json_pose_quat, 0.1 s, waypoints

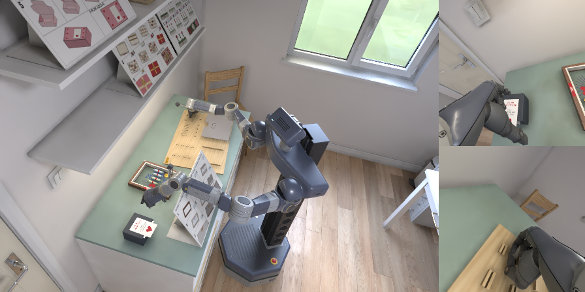R 342 -811 4, -1 -4 -100, -35 -94 5, 0, tips 18 35 106, 19 56 108, 7 44 69, -10 40 61, -21 39 55. L 693 40 201, 1 -14 -99, -100 8 -2, 64, tips 15 7 125, 15 -101 125, 6 -44 74, -9 -40 66, -21 -40 60. Base. Camera 694 877 1422, -24 -67 -70, -96 25 9
{"right": {"position": [0.342, -0.811, 0.004], "rotation": [0.023, 0.984, -0.176, -0.003], "gripper": 0.000, "thumb": [0.018, 0.035, 0.106], "index": [0.019, 0.056, 0.108], "middle": [0.007, 0.044, 0.069], "ring": [-0.010, 0.040, 0.061], "little": [-0.021, 0.039, 0.055]}, "left": {"position": [0.693, 0.040, 0.201], "rotation": [0.045, 0.677, -0.732, 0.053], "gripper": 0.064, "thumb": [0.015, 0.007, 0.125], "index": [0.015, -0.101, 0.125], "middle": [0.006, -0.044, 0.074], "ring": [-0.009, -0.040, 0.066], "little": [-0.021, -0.040, 0.060]}, "base": [0.000, 0.000, 0.000]}

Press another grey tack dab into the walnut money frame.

{"right": {"rotation": [0.021, 0.984, -0.175, -0.004], "thumb": [0.018, 0.037, 0.105], "index": [0.019, 0.053, 0.106], "middle": [0.007, 0.044, 0.068], "ring": [-0.010, 0.040, 0.060], "little": [-0.021, 0.039, 0.054]}, "left": {"position": [0.694, 0.039, 0.200], "rotation": [0.048, 0.678, -0.732, 0.052], "thumb": [0.016, 0.007, 0.124], "index": [0.015, -0.100, 0.125], "middle": [0.006, -0.044, 0.075]}, "base": [0.000, 0.001, 0.000]}
